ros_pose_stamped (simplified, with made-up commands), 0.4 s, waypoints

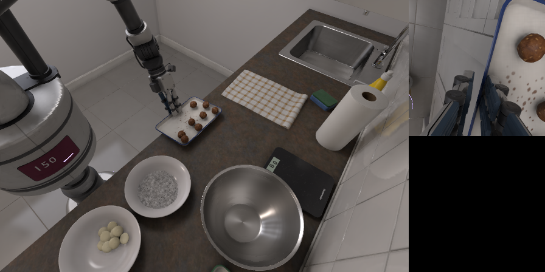R 231 437 10, 41 0 -91, 91 0 41, 16. Camera 686 27 663, -34 48 -81, 78 62 4
pose: {position: {x: 0.2309, y: 0.4369, z: 0.0105}, orientation: {x: 0.693, y: 0.690, z: 0.148, w: 0.148}}
gripper: {position: 0.0163}

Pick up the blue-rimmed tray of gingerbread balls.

pose: {position: {x: 0.2315, y: 0.4368, z: 0.0075}, orientation: {x: 0.692, y: 0.691, z: 0.147, w: 0.146}}
gripper: {position: 0.0160}
